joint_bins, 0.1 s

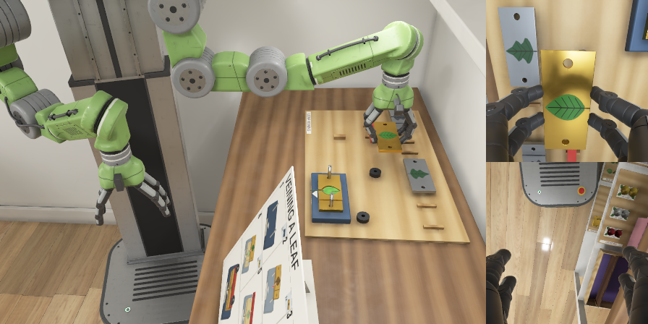R joints -45 -40 86 68 117 151 72, 316 38 92, 0 0 -100, 0 100 0, 126, tips 18 -74 147, 18 74 147, -18 74 147, -18 -74 147. L joints 79 6 70 33 51 -137 48, 173 685 107, 0 2 -100, -25 -97 -2, 50, tips 18 32 146, 18 -33 146, -18 -33 146, -18 32 146. Torso joints 646. Base. Camera 1056 243 755, -79 6 -61, 12 99 -7

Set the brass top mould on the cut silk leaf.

128 128 128 128 128 128 128 255 128 128 128 128 128 128 128 128 128 128 128 128 120 107 144 134 129 126 138 71 128 128 128 128 128 128 128 128 128 128 128 128 128 128 128 128
